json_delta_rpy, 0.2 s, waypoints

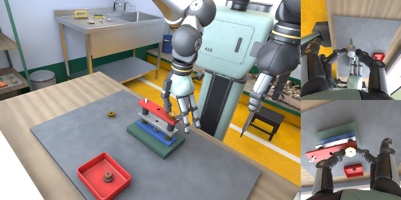R 524 8 162, -1 0 -100, 29 96 0, 23, tips 0 -22 145, 23 84 143, 0 19 146, -23 80 144. L 518 214 296, 1 -1 -100, 99 -13 1, 20, tips 0 21 145, 23 -78 145, 0 -17 146, -23 -78 145. Base. Camera 998 221 532, -71 -46 -54, -59 81 8

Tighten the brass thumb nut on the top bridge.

{"right": {"position": {"x": 0.9, "y": -0.5, "z": 1.2}, "rotation": {"roll": -0.4, "pitch": -0.3, "yaw": -29.5}, "grip": 0.07, "thumb": {"thumb_x": 0.0, "thumb_y": 8.4, "thumb_z": -2.7}, "index": {"index_x": 0.0, "index_y": 4.3, "index_z": -3.0}, "middle": {"middle_x": 0.0, "middle_y": -13.6, "middle_z": -5.3}, "ring": {"ring_x": 0.0, "ring_y": -1.7, "ring_z": 0.5}}, "left": {"position": {"x": -0.2, "y": 0.1, "z": 0.3}, "rotation": {"roll": 0.1, "pitch": 0.0, "yaw": 0.0}, "grip": 0.04, "thumb": {"thumb_x": 0.0, "thumb_y": -12.9, "thumb_z": -5.0}, "index": {"index_x": 0.0, "index_y": -0.9, "index_z": -0.1}, "middle": {"middle_x": 0.0, "middle_y": 19.2, "middle_z": -8.3}, "ring": {"ring_x": 0.0, "ring_y": -0.9, "ring_z": -0.2}}, "base": {"forward": 0.1, "left": 0.0, "turn_left": 0.0}}
